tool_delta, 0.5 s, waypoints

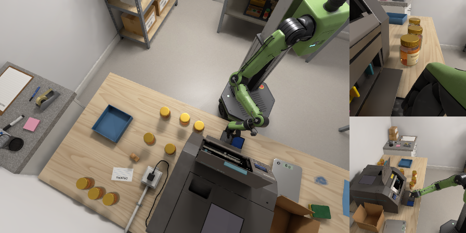R 310 1113 281, -18 87 -45, -83 11 55, 0, tips 21 44 80, 17 48 125, 6 44 74, -10 41 66. Base. Camera 1172, -2 94 35, 100 2 0

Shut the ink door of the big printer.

R495504542498505527500t500500500i500500500m500500500r500499501 B500500500
